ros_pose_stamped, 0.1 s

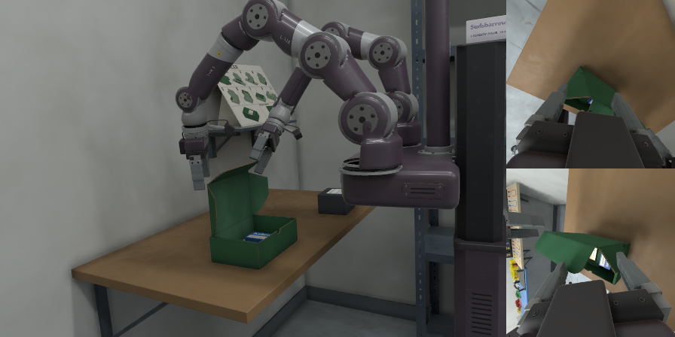R 470 -81 245, 21 62 -75, 29 -77 -56, 94. L 520 153 240, 8 -16 -98, 41 -89 18, 85. Base. Camera -125 1056 433, 47 -87 -16, -88 -46 -8
right_pose: {position: {x: 0.4696, y: -0.0811, z: 0.2449}, orientation: {x: -0.931, y: -0.107, z: -0.147, w: 0.318}}
right_gripper: {position: 0.0939}
left_pose: {position: {x: 0.5202, y: 0.1528, z: 0.2395}, orientation: {x: 0.973, y: 0.214, z: 0.022, w: 0.088}}
left_gripper: {position: 0.0850}
base: {forward: 0.0000, left: 0.0000, turn_left: 0.000}

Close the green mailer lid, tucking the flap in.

right_pose: {position: {x: 0.4558, y: -0.0762, z: 0.2203}, orientation: {x: -0.936, y: -0.109, z: -0.144, w: 0.301}}
right_gripper: {position: 0.0940}
left_pose: {position: {x: 0.5150, y: 0.1535, z: 0.2085}, orientation: {x: 0.970, y: 0.223, z: 0.020, w: 0.100}}
base: {forward: 0.0001, left: -0.0001, turn_left: 0.000}
